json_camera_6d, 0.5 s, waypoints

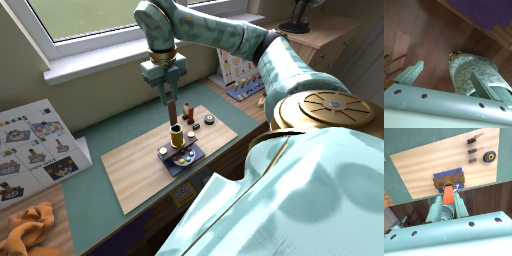R -70 -91 473, 1 66 75, 80 -45 39, 27. L -308 589 357, 0 65 76, 61 -60 52, 110. Base. Head -52 49. Camera 1327, 0 -65 -76
{"right": {"position": [-0.070, -0.091, 0.473], "rotation": [-0.602, -0.596, 0.531, 0.798, -0.455, 0.395], "gripper": 0.027}, "left": {"position": [-0.308, 0.589, 0.357], "rotation": [-0.793, -0.463, 0.397, 0.609, -0.602, 0.516], "gripper": 0.110}, "base": [0.000, 0.000, 0.000], "head": [-0.916, 0.862]}

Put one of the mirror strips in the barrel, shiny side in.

{"right": {"position": [-0.072, -0.087, 0.480], "rotation": [-0.602, -0.596, 0.532, 0.798, -0.455, 0.394], "gripper": 0.019}, "left": {"position": [-0.308, 0.589, 0.357], "rotation": [-0.793, -0.463, 0.396, 0.609, -0.602, 0.516], "gripper": 0.110}, "base": [0.000, 0.000, 0.000], "head": [-0.915, 0.862]}
